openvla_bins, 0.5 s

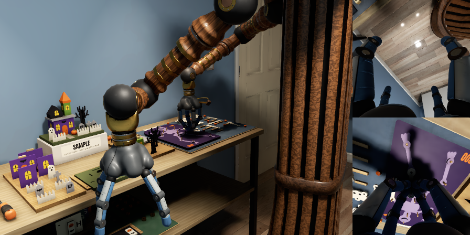R 79 53 1716, 6 96 28, -96 13 -25, 8, tips 0 -14 177, 14 2 177, 2 14 177, -14 -3 177. L -117 234 818, 5 97 26, 53 -24 81, 195, tips 0 110 179, 110 0 179, 0 -110 179, -110 0 179. Base. Camera 559, -4 -97 -26

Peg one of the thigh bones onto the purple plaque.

129 142 131 128 125 127 0 128 128 128 128 128 128 128 128 128 128 128 128 128 128 128 128 128 128 255 128 128 128 128 128 128 128 128 128 128 128 128 128 128 128
